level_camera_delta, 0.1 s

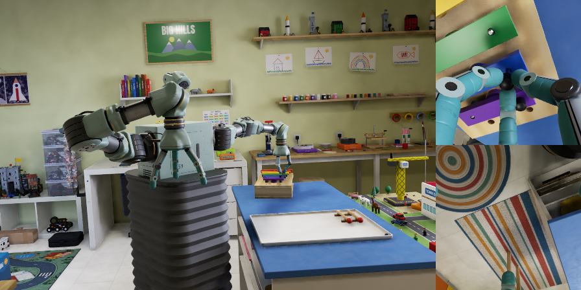R -129 227 1168, 0 100 0, 77 0 63, 142, tips 0 -82 147, 71 41 147, -71 41 147. L 348 425 2302, 0 100 0, 99 0 -12, 11, tips 0 12 147, 13 -7 147, -11 -7 146. Base. Camera 557, -1 11 99, 100 5 0

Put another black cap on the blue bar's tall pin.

R500500500500500500500i500500500 L501506501502500499489t500493497i492506496m507504496 B500500500
